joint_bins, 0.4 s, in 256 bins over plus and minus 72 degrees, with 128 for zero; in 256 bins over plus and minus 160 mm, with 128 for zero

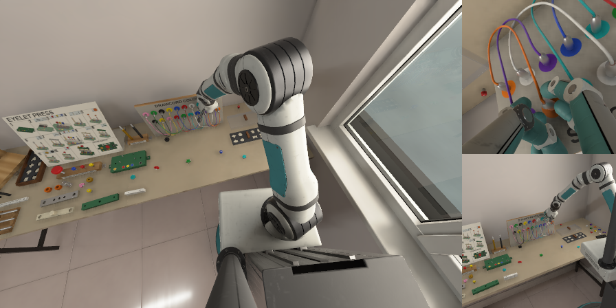R joints -27 28 106 -35 16 47, 666 259 206, 55 10 -83, 82 15 56, 37, tips 0 28 100, 16 -5 147, 16 21 147, -15 21 146, -16 -5 147. Torso joints 709. Base. Camera 9 183 837, 48 -4 -88, -8 -100 0

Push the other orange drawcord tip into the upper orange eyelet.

127 115 137 162 128 83 60 128 128 128 128 128 128 128 128 128 128 128 128 128 128 128 128 128 128 128
